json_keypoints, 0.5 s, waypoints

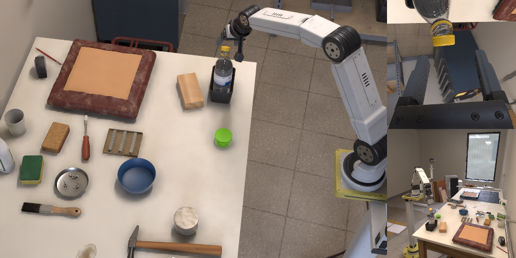R 564 -389 265, 33 -28 -90, 91 34 23, 53. Camera 521 1009 1626, 6 -60 -80, -99 -14 2
{"arm": {"points": [524.7, -355.5, 373.5, 531.0, -401.6, 257.1, 597.3, -377.0, 273.6]}}

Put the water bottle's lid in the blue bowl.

{"arm": {"points": [524.1, -365.2, 346.8, 533.8, -410.9, 231.6, 593.3, -388.8, 246.2]}}
